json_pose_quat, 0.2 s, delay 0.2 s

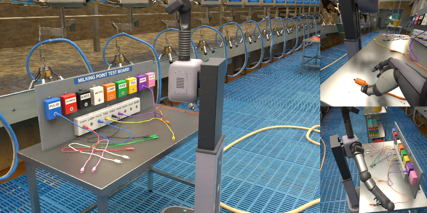R 91 -499 843, -66 26 -71, 37 93 0, 29, tips 13 11 105, 13 68 106, 5 37 62, -8 34 56. Base. Camera -410 1600 1530, 33 -90 -30, -94 -35 0
{"arm": {"position": [0.091, -0.499, 0.843], "rotation": [0.375, -0.172, -0.908, -0.073], "gripper": 0.029, "thumb": [0.013, 0.011, 0.105], "index": [0.013, 0.068, 0.106], "middle": [0.005, 0.037, 0.062], "ring": [-0.008, 0.034, 0.056]}, "base": [0.000, 0.000, 0.000]}

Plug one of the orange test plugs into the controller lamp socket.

{"arm": {"position": [0.069, -0.493, 0.818], "rotation": [0.376, -0.168, -0.909, -0.071], "gripper": 0.018, "thumb": [0.013, 0.019, 0.105], "index": [0.013, 0.059, 0.106]}}
